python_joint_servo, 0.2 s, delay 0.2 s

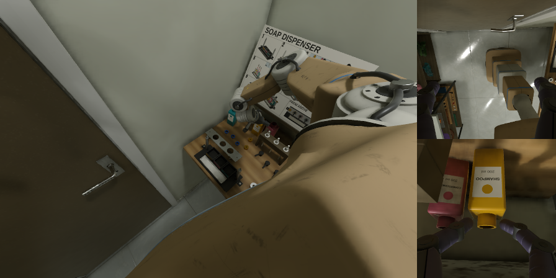R joints 67 48 -120 73 -71 -43 131, 311 -626 974, 0 -75 -67, 100 1 0, 35, tips 0 -26 146, 0 26 147. L joints 152 10 -138 83 -71 63 -124, 394 228 1414, 0 0 -100, 0 -100 0, 126, tips 0 75 146, 0 -74 147. Torso joints 725. Base. Head -40 55. Camera 71 -48 1583, 44 -37 -82, -64 -77 0
right.servo_j([1.178, 0.834, -2.088, 1.280, -1.234, -0.758, 2.280])
right.gripper.move(0.035)
right.move_thumb(0.000, -0.026, 0.146)
right.move_index(0.000, 0.026, 0.147)
left.servo_j([2.656, 0.174, -2.415, 1.452, -1.245, 1.106, -2.160])
left.gripper.move(0.126)
left.move_thumb(0.000, 0.075, 0.146)
left.move_index(0.000, -0.074, 0.147)
torso.move(0.725)
base.move(0.000, 0.000, 0.000)
head.move(-0.697, 0.959)

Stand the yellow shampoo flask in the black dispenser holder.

right.servo_j([1.177, 0.832, -2.086, 1.284, -1.240, -0.760, 2.288])
right.gripper.move(0.036)
